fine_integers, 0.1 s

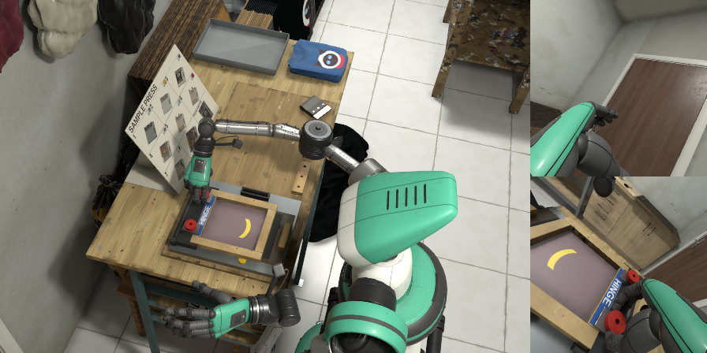R 605 -209 83, 1 -1 -100, -5 100 -1, 30, tips 15 23 124, 24 67 126, 6 69 125, -10 40 66, -22 39 60. L 450 326 457, 99 -12 -9, -15 -89 -44, 96, tips 15 12 123, 21 -106 124, 4 -106 125, -13 -107 122, -28 -104 102. Base. Camera 166 878 1640, 14 -61 -78, -96 -26 4
60508,-20916,8328,-859,31301,-193,3048,1507,2268,12406,2395,6737,12576,582,6894,12534,-971,3999,6608,-2160,3922,5967,44988,32566,45701,-20785,6171,-19569,9600,1502,1197,12309,2111,-10564,12424,395,-10617,12530,-1256,-10691,12154,-2814,-10438,10222,0,0,0

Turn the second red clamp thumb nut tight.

60543,-20981,8214,-567,31321,-224,1417,1657,3807,12054,2243,6001,12323,590,6257,12280,-971,3999,6408,-2060,3922,5767,45028,32562,45679,-20788,6173,-19570,9600,1500,1195,12310,2112,-10562,12425,395,-10616,12531,-1257,-10692,12153,-2815,-10437,10222,0,-9,-2
